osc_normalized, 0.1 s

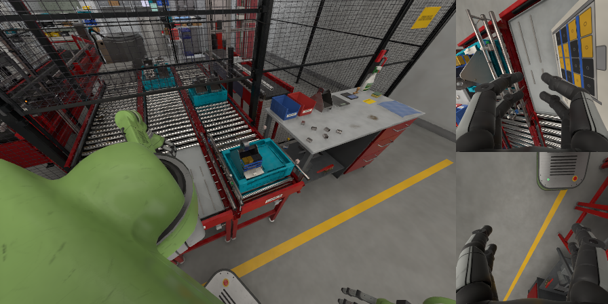R 355 -291 198, 0 0 -100, 0 100 0, 126, tips 18 -74 147, 18 74 147, -18 74 147, -18 -74 147. L 276 642 301, 30 -28 -91, -67 62 -41, 28, tips 18 22 146, 18 -22 146, -18 -22 147, -18 22 146. Base. Head 43 46. Camera 91 57 887, 51 47 -72, 68 -73 0

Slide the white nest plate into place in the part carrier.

[0.000, 0.000, 0.000, 0.000, 0.000, 0.000, -1.00, 0.000, 0.000, 0.000, 0.000, 0.000, 0.000, 0.000, 0.000, 0.000, 0.000, 0.000, 0.000, -0.122, 0.107, -0.017, -0.018, -0.023, 0.080, 0.54, 0.000, 0.000, 0.000, 0.000, 0.000, 0.000, 0.000, 0.000, 0.000, 0.000, 0.000, 0.000, 0.000, 0.000, 0.000, 0.000, 0.000]
